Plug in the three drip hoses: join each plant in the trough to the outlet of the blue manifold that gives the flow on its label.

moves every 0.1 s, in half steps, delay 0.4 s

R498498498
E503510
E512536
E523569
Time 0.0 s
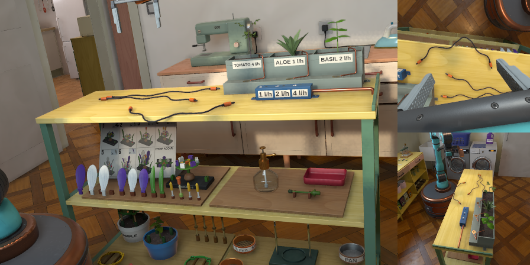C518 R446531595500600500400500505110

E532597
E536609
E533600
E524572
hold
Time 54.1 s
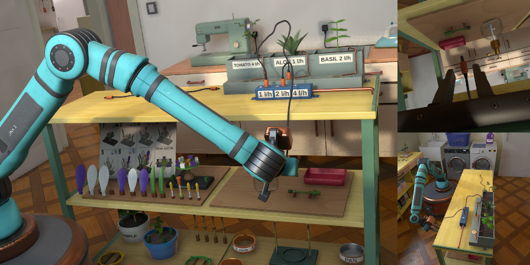C518 R540640548533549581408497539032

R507500523507500495500
R513502531510498492500
R515502535
R514500533507500495500
R508496525
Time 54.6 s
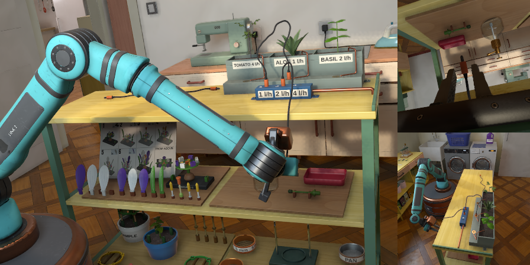C518 R541640550533548581408498539028

R504496516
hold
hold
R501496502500500500472
hold
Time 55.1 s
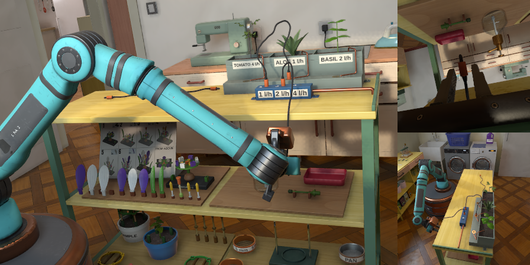C518 R543640556534543584408499538028

hold
R498498501
hold
hold
R498492501
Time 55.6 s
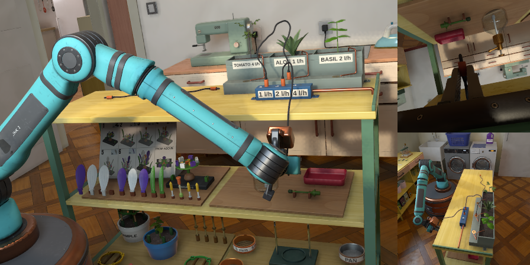C518 R544640556534543584408499538012

R500484500
R500466500
R500448500
R498426501
R498412501
R498404501
R498400501
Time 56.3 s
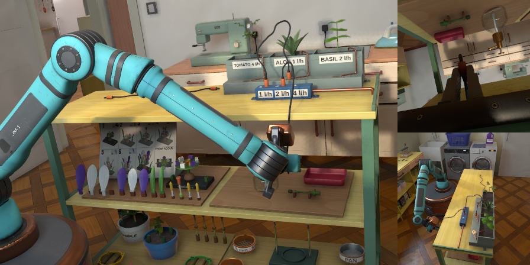C518 R544638556534543584408499538012

R497400499
R498400501
R497398499
R500400500
R502400504499502498500
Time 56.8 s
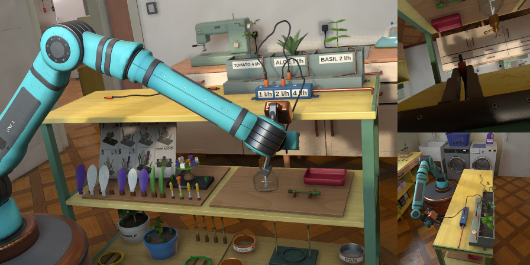C518 R544621556534543584408499538012

R508404510
R521414524500504500500
R537424541498506501500
R561438565496508502500
R579446586496510502500
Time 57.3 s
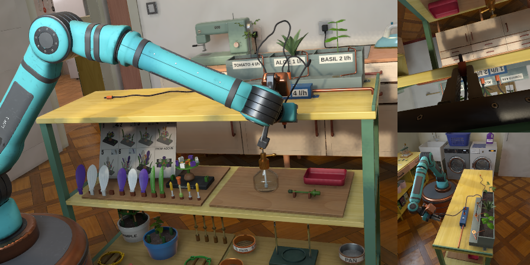C518 R544601557535543583408499539012

R593452599495512502500
R600454606495514503500
R601454609494514501500
R602454610496516500500
R604454610496516500500
